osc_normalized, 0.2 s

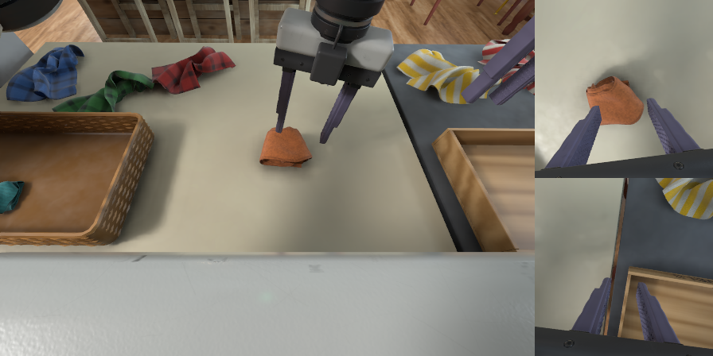R 427 -355 916, 0 7 -100, -1 -100 -7, 39. L 404 -63 858, 0 10 -100, -23 -97 -10, 70. Base. Head 0 60. Camera 137 0 1145, 50 0 -87, 0 -100 0

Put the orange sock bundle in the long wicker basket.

[0.000, 0.000, 0.000, 0.000, 0.000, 0.000, 0.39, 0.001, 0.036, 0.007, -0.014, 0.011, -0.224, -0.17, 0.000, 0.000, 0.000, 0.000, 0.000]
